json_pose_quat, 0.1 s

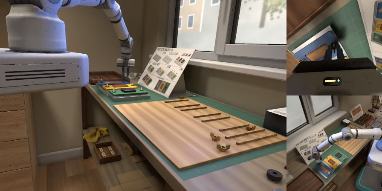R 655 396 62, -1 0 -100, 75 -66 0, 15. Base. Camera -95 -633 270, 64 73 -24, 76 -65 5
{"arm": {"position": [0.655, 0.396, 0.062], "rotation": [0.001, -0.911, -0.411, 0.003], "gripper": 0.015}, "base": [0.000, 0.000, 0.000]}

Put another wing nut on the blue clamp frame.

{"arm": {"position": [0.655, 0.396, 0.058], "rotation": [0.000, -0.946, -0.325, 0.000], "gripper": 0.000}}
